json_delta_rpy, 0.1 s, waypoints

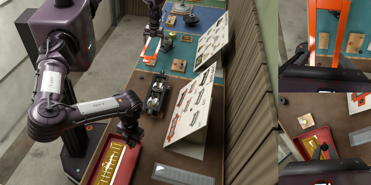R 343 -339 94, 0 0 -100, 89 -46 0, 24. L 423 355 158, 0 0 -100, 98 -21 0, 97. Base. Camera 416 -850 950, -5 69 -72, 100 7 0

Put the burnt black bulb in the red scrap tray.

{"right": {"position": {"x": -0.4, "y": 0.5, "z": 1.1}, "rotation": {"roll": 0.0, "pitch": -0.1, "yaw": -0.3}, "grip": 0.18}, "left": {"position": {"x": -0.4, "y": 0.0, "z": 0.1}, "rotation": {"roll": 0.2, "pitch": 0.1, "yaw": 0.5}, "grip": 0.81}, "base": {"forward": -0.2, "left": -0.4, "turn_left": 0.0}}
